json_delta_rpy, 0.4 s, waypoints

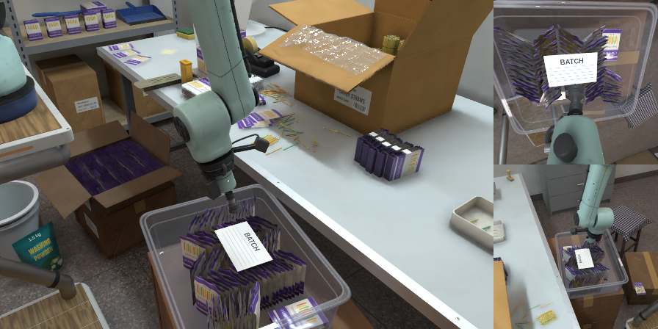R 588 -419 803, 20 -22 -96, -1 -98 22, 40. Camera 234 -959 1328, 48 68 -55, 82 -58 0

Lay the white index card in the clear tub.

{"arm": {"position": {"x": -3.2, "y": 3.1, "z": 24.6}, "rotation": {"roll": -3.5, "pitch": -3.4, "yaw": 0.2}}}
